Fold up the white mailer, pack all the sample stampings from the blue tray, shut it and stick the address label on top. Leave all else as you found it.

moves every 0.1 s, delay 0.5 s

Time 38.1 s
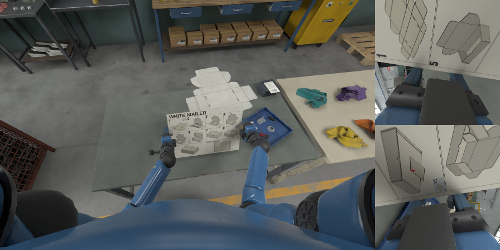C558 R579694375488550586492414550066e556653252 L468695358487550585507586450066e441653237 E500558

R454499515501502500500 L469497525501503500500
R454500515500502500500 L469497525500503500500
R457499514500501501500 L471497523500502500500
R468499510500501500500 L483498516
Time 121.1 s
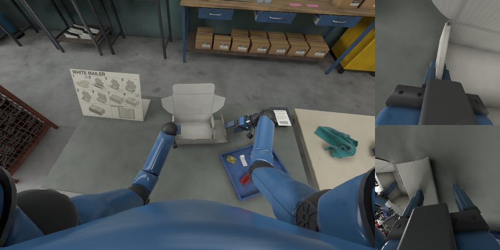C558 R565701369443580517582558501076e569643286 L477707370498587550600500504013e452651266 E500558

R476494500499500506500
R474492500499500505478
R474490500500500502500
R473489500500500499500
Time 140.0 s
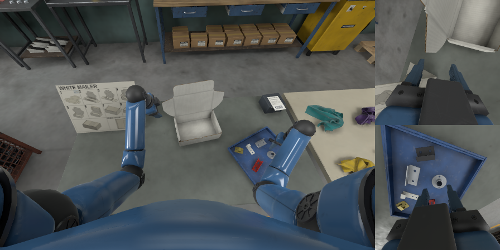C558 R621694331500600500583500445047e571649269 L459664378518591536528531409065e446645284 E500558

hold
hold
hold
hold
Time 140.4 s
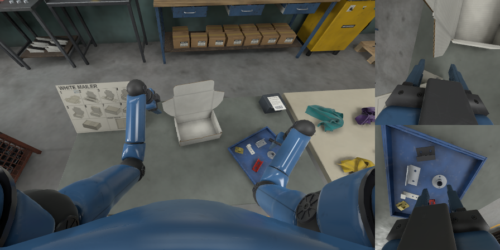C558 R621694331500600500583500445047e571649269 L459664382518592535521531407062e447643289 E500558

R501500501 L501500500
hold
hold
hold
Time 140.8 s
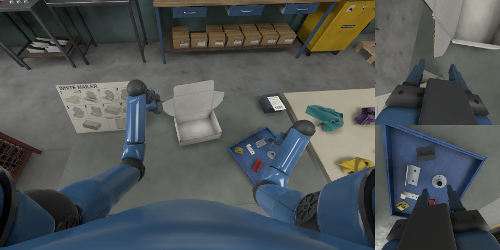C558 R621694331500600500583500445047e571649269 L459664382518592535521531407062e447643289 E500558

R502519498500496500500
R504537497500493501500
R503533497
R502519499500499500460
R500509499500499499460
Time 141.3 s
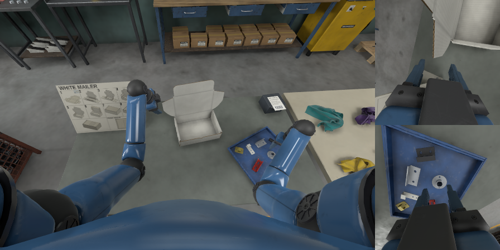C558 R621694331500600500583500445047e572649269 L459664382518592535521531407062e447643289 E500558

R499503500500500499460 L499500500
R499501500
R500500500500500500463
hold
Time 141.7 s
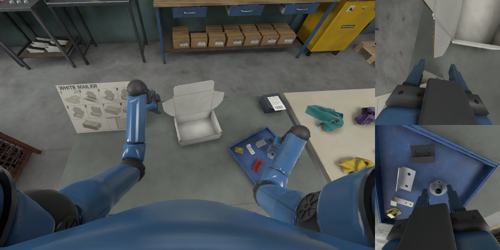C558 R622705330499600500587501450047e572649268 L459664382518592535521531407062e447643289 E500558

hold
hold
hold
hold
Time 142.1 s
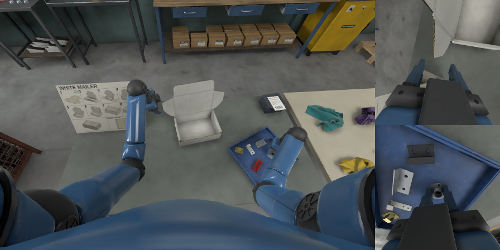C558 R622708330500600500587500450024e572649268 L459664382518592535522531407062e447643289 E500558

hold
R497482500
R491467501500501500500
R474471506501505500500
R456482510501508501500
R448486511502508501500
